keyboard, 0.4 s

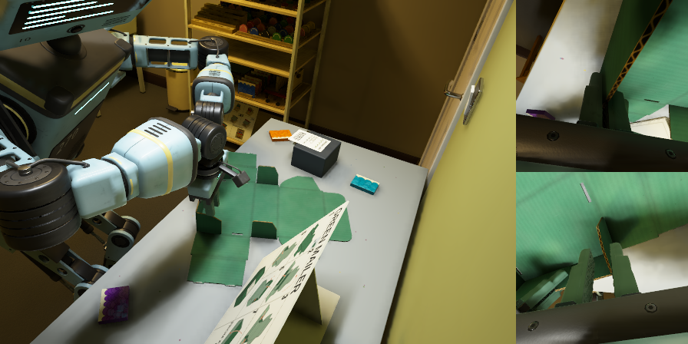R -64 602 631, 7 99 12, -26 13 -96, 19. L -99 662 739, -3 85 -53, 100 -1 -7, 3. Base. Camera 705, 4 62 79, 100 -7 0

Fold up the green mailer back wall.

R> d63 f1 s7 i1 e30 j3 z49 L> f1 w1 x3
